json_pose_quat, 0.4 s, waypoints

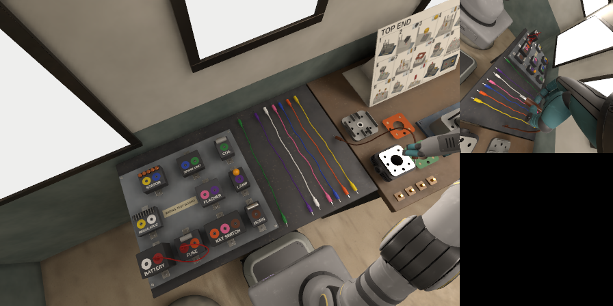R 292 -336 314, 25 -15 -96, 38 93 -5, 2, tips 15 28 90, 15 47 92, 6 38 53. Base. Camera 282 130 901, 35 -11 -93, -45 -89 -6
{"arm": {"position": [0.292, -0.336, 0.314], "rotation": [0.136, 0.186, 0.972, -0.051], "gripper": 0.002, "thumb": [0.015, 0.028, 0.090], "index": [0.015, 0.047, 0.092], "middle": [0.006, 0.038, 0.053]}, "base": [0.000, 0.000, 0.000]}

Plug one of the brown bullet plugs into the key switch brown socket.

{"arm": {"position": [0.292, -0.336, 0.317], "rotation": [0.143, 0.189, 0.970, -0.051], "gripper": 0.000, "thumb": [0.016, 0.032, 0.088], "index": [0.016, 0.043, 0.090], "middle": [0.006, 0.038, 0.054]}}
